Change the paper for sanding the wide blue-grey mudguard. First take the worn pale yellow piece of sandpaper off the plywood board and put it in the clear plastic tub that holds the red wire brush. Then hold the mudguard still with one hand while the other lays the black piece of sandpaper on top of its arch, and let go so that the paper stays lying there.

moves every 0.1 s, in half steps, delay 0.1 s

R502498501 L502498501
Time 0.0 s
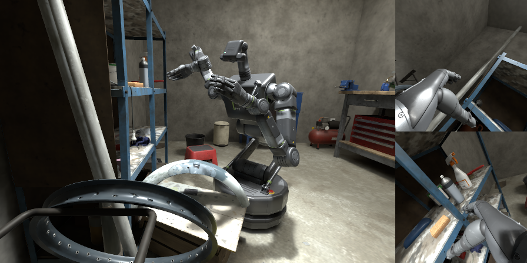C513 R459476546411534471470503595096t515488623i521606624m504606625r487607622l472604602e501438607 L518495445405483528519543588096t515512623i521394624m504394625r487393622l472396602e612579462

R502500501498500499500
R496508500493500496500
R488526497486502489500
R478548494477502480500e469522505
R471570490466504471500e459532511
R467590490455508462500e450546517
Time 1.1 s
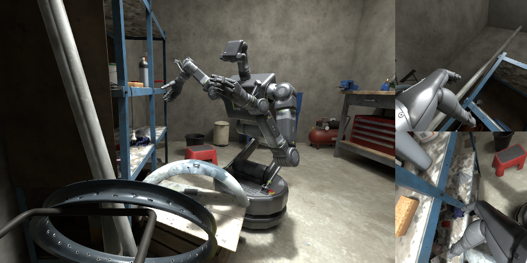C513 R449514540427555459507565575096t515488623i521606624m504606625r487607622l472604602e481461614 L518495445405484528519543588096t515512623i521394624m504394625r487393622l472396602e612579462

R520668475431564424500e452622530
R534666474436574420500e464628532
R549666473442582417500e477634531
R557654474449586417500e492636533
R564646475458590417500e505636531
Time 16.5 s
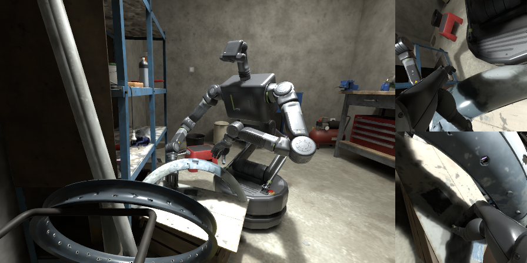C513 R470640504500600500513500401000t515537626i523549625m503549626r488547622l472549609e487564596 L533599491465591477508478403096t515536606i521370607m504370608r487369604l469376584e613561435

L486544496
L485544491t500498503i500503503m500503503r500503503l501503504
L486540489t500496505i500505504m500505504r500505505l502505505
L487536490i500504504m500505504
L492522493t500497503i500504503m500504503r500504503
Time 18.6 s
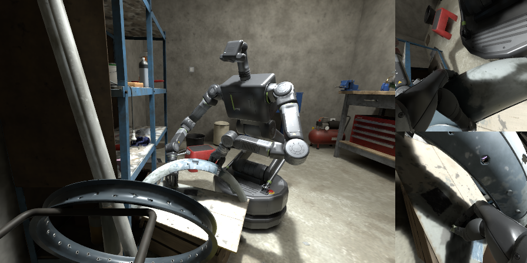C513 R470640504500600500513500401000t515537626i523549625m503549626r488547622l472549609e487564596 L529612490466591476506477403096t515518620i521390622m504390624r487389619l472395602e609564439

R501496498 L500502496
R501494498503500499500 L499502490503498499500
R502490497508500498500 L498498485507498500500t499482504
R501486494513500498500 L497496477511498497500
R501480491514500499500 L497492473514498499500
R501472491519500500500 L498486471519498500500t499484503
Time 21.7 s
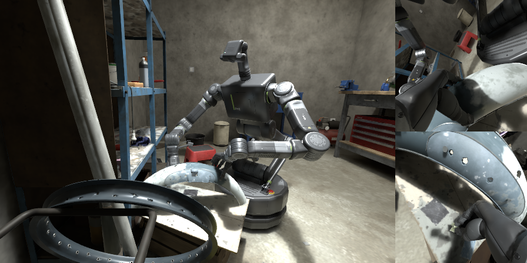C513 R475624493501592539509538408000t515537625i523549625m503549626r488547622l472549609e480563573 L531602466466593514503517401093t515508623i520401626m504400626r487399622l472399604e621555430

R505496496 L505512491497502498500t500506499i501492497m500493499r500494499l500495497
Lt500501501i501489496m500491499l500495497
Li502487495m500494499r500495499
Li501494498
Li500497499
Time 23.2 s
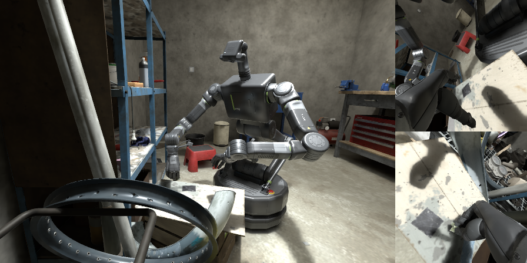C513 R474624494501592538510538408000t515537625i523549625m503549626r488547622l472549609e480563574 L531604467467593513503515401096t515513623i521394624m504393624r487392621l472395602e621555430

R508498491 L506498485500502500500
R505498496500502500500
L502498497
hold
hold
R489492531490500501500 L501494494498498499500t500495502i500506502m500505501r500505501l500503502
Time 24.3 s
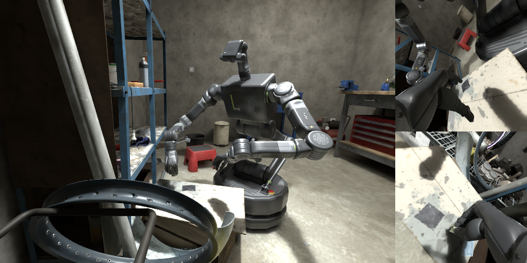C513 R469621509503598518512518402000t515537625i523549625m503549626r488547622l472549609e481555601 L533601459467594510510514402075t515497627i521408626m504408625r487407622l472404606e625552428

R508476577468478491500 L508468435499470497500t500497499i500511500m500512500r500512500l500505502
R514478571470474492500 L509470433500468496500t500492500i500512500m500505500r500505500l500509502
R515478569470474492500 L509474433498468496500t500489500i500505500m500505500r500505500l500509501
R515478569470474492500 L510478432498470496500t500490500i500504500m500504500l500506500
R509474575468476491500 L509482433498470496500t500497500i500504500m500504500l500506500
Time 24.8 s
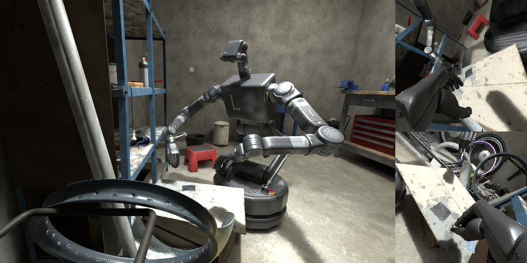C513 R472616527510599493532490406000t515537625i523549625m503549626r488547622l472549609e484542621 L535595443469595501536513407052t515487625i521421625m504421625r487421622l472416609e632546425

R503468581467478490500 L509484433499468495500i500502500m500501500l500503500
R492458593466482491500 L509490433499468495500t500498500i500502500m500501500l500503500
R481448598465488493500 L509496433499468497500t500498500i501500500m500499500
R469440600465494496500 L510502432499470497500
R461438598470500496500 L509506433498470496500i500499500
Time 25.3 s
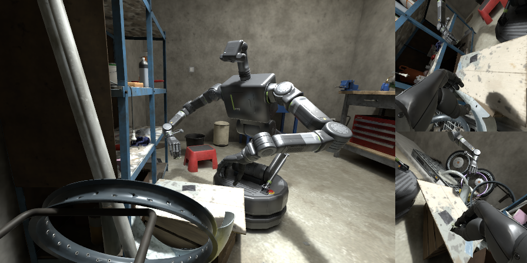C513 R470606547519593467543462418000t515537625i523549625m503549626r488547622l472549609e492532633 L537593426473596493559511420045t515484625i521424626m504423625r487422622l472421609e637542424

R452438593474506496500 L509508433498470496500
R448436588477512496500e535498523 L508510435498470496500m500501500
R443434585479514497500e532504517 L508512440498472496500
R442434582481516496500 L507512446498474496500
R441436579483518497500 L507508457499480497500
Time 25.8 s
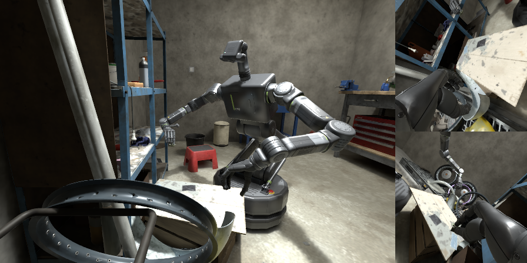C513 R459592566517584449537446424000t515537625i523549625m503549626r488547622l472549609e499531639 L539595411479597486576507436046t515483625i521423626m504423625r487422622l472421609e638541424

R440436581483518497500 L506506471501486498500
R440436581483518497500 L502502480500492500500
R438436577481518496500 L500500488498494499500
R434438572482520499500 L501500494
R427438564484522500500
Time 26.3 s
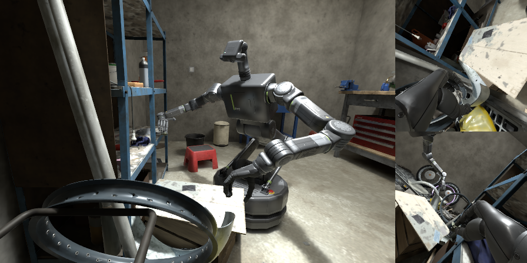C513 R441574586509574433523433429000t515537625i523549625m503549626r488547622l472549609e498529639 L540597404483597483584506445045t515483625i521423626m504423625r487422622l472421609e638541424

R419444550487526499500
R407448535489530498500
R399460514494532499500
R396468494497534501500
R396480471502536501500
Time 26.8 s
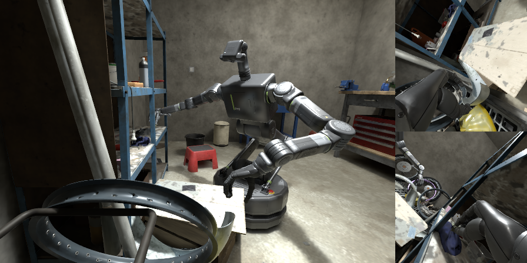C513 R418562595492567426506427432000t515537625i523550625m503549626r488547622l472549609e487527632 L540597404483597483584505445045t515483625i521423626m504423625r487422622l472421609e638541424

R398490456504536500500
R402500442506536501500
R406506435508534502500
R409510430511534502500
R408510427511534502500
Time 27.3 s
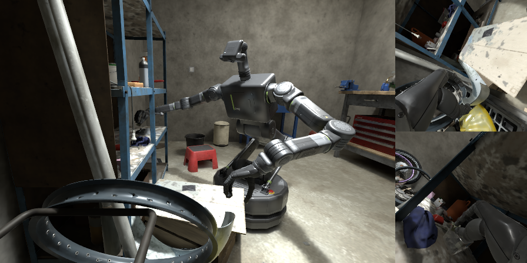C513 R393562583470570435487430430000t515537625i523550625m503549626r488547622l472549609e480528625 L540597404483597483584505445045t515483625i521423626m504423625r487422622l472421609e638541424

R409512425509534501500
R411512426508534502500
R414510430508534502500
R419508433508530502500
R436506443506524501500
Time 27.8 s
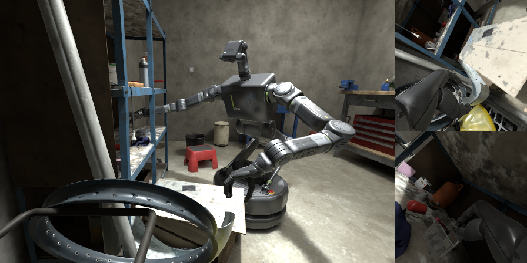C513 R370565567453574451468435431000t515537625i523550625m503549626r488547622l472549609e471532612 L540597404483597483584505445045t515483625i521423626m504423625r487422622l472421609e638541424

R454502456503518502500
R478500475
R493498489502504501500
hold
hold
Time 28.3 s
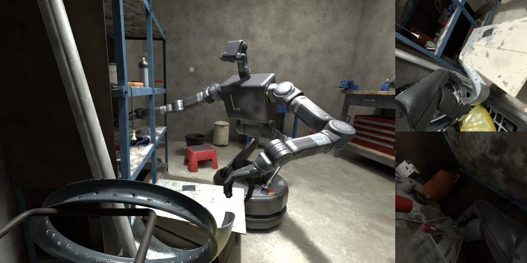C513 R361566560448574458462436433000t515537625i523550626m503549626r488547622l472549609e468533606 L540597404483597483584505445045t515483625i521423626m504423625r487422622l472421609e638541424

hold
hold
R504496498
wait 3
R499518497
R497540493
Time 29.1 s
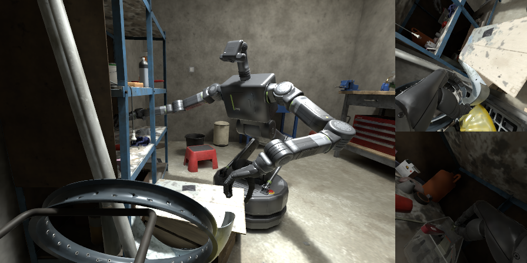C513 R361566560448574458462436433000t515537625i523550626m503549626r488547622l472549609e468533605 L540597404483597483584505445045t515483625i521423626m504423625r487422622l472421609e638541424

R494548490
R495536492m501496498
R498522496t501511496i498496498m501500498r500504500l500503500
R502512497t500501498i498507500m500507499r500507499l499508500
R503504499t500494499i499510500m500512500r500511500l499514501
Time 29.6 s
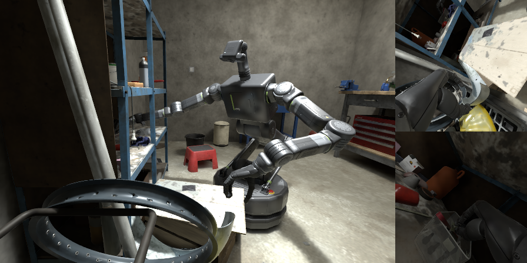C513 R359576559448574458462436433000t515538625i522551626m504551625r488549622l472551609e465536596 L540597404483597483584505445045t515483625i521423626m504423625r487422622l472421609e638541424

Rt500492500i499511500m500511500r500508499l500510500
Rr500509500l500506500
Rt500498500l501503499
hold
hold
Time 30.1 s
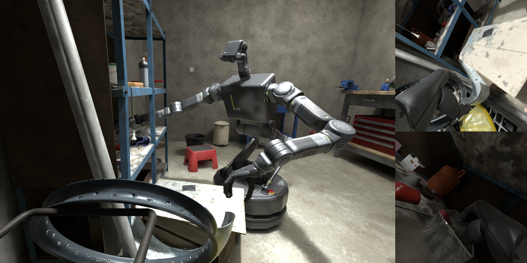C513 R359576559448575458462436433016t515531624i521563626m504563625r488563621l472564609e465536596 L540597404483597483584505445045t515483625i521423626m504423625r487422622l472421609e638541424

hold
R502494501
hold
hold
hold
R509466508 L501504498502500501500
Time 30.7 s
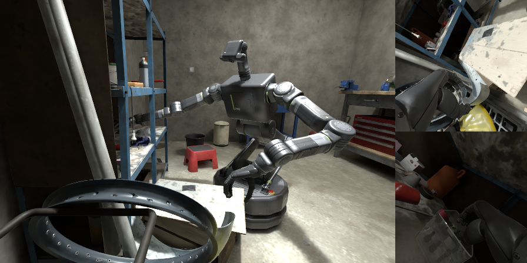C513 R359576559448575458462436433016t515532624i521563626m504563625r488563621l473565609e465536595 L540597404483597483584505445045t515483625i521423626m504423625r487422622l472421609e638541424

R520440517498498499500 L499512495503500502500
R547428535496488495500 L498520492505500503500
R571444549493478491500 L497526489505500503500
R589460562492472490500e538474581 L497532489505500503500
R597472567490468489500 L495536488505502503500
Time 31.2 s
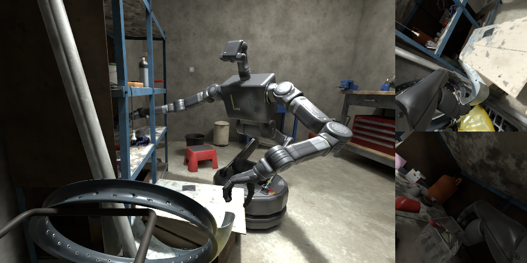C513 R369565566455575452466436431016t515532624i521563626m504563625r488563621l473565609e471532611 L539602402481597487583509446045t515483625i521423626m504423625r487422622l472421609e636543424

R602478572489466487500 L495536488505502503500
R600478571489466487500 L494534490
R601478569489466487500 L495530492502500501500
R601478569490466489500 L496528495502500501500
R605480567490466489500 L498526496
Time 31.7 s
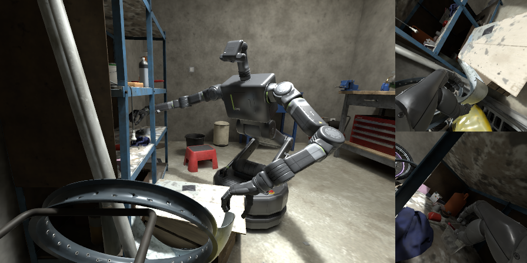C513 R396559583481574435479432429016t515532624i521563626m504563625r488563621l473565609e481523628 L537611399479597490583512445045t515483625i521423626m504423625r487422622l472421609e630549426

R609486560491468488500 L497526498
R617494546493472489500e558512544 L495526497
R620502529496476491500e576522548 L495526497
R623510508500484493500 L496526495
R621518488501490494500 L495524497
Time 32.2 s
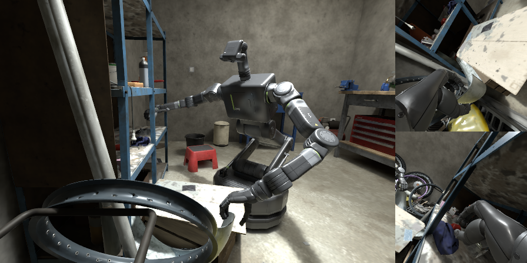C513 R424559592501572430489431429016t515532624i521563626m504563625r488563621l473565609e496525639 L536618399479597490583512445045t515483625i521423626m504423625r487422622l472421609e626551428

R614526468504498498500 L495526497
R606534451507504500500 L497526498
R598538437511510502500 L496526500
R593544430511514504500 L497524498
R586548425510516506500 L495522497
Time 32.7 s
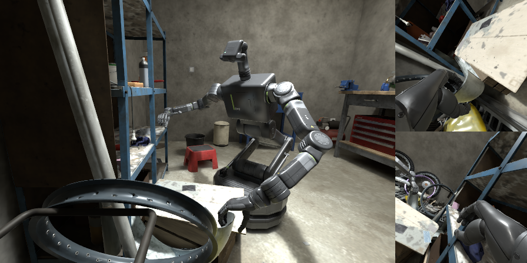C513 R449568580498577436486436424016t515532624i521563626m504563625r488563621l473565609e522529647 L535625398479597491583512445045t515483625i521423626m504423625r487422622l472421609e621554429

R579554421510518506500 L497518498
R574562418510518506500 L496514500
R570566418511520509500 L498508499
R560572419512520512500e538532487
R553574418512522512500e528538484 L500500500
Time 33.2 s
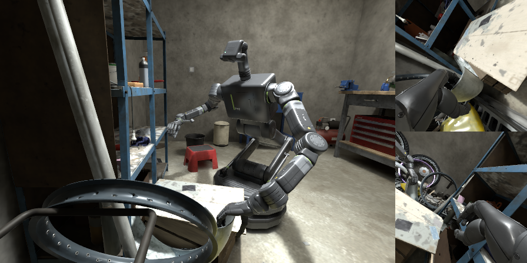C513 R466584560483582445478442422016t515532624i521563626m504563625r488563621l473565609e537533647 L534628398479597490583512445045t515483625i521423626m504423625r487422622l472421609e618555430

R546578418512522512500
R542578418511524513500
R535578421511522513500
R531572428511522513500
R525560443508516510500
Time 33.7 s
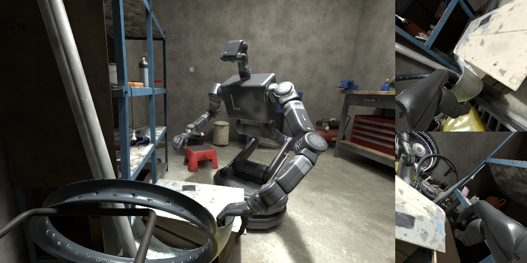C513 R475603541465583457469446422016t515532624i521563626m504563625r488563621l473565609e537546640 L534629398479597490583512445045t515483625i521423626m504423625r487422622l472421609e618555430

R517542459508512507500
R509522480
R504508493502502501500
hold
hold
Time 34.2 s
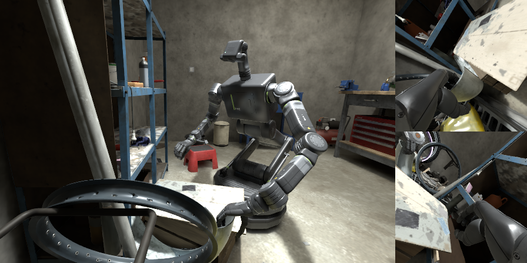C513 R477609535460583462466448422016t515532624i521563626m504563625r488563621l473565609e537552637 L534629398479597490583512445045t515483625i521423626m504423625r487422622l472421609e618555430

hold
hold
hold
R499500502
R499502502
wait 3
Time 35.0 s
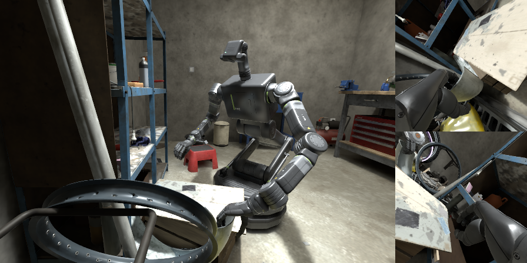C513 R476610535460583462466448422016t515532624i521563626m504563625r488563621l473565609e537552636 L534629398479597490583512445045t515483625i521423626m504423625r487422622l472421609e618555430

Rt504501500i500504501m500501501
Rt527512497i502526501m500513505r500505502l499501500
Rt545530485i504553492m500545504r498528503l496512501
Rt544547469i505562479m500571489r496557494l491530496
Rt519554459i503546477m501565478r496568477l489544485
Rt495544464i502523484m501541475r497546478l492539481
